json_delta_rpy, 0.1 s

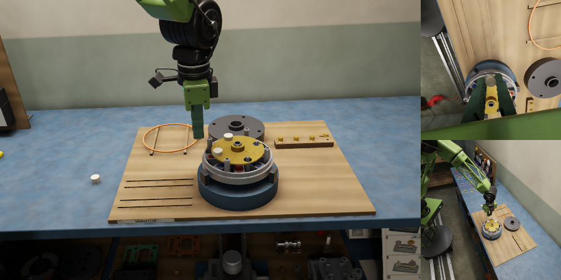R 774 -38 141, 0 0 -100, 78 62 0, 20. Base. Camera 218 -441 538, 71 48 -51, 54 -84 -4

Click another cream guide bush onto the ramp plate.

{"arm": {"position": {"x": 1.8, "y": -22.6, "z": 5.4}, "grip": 0.00}}
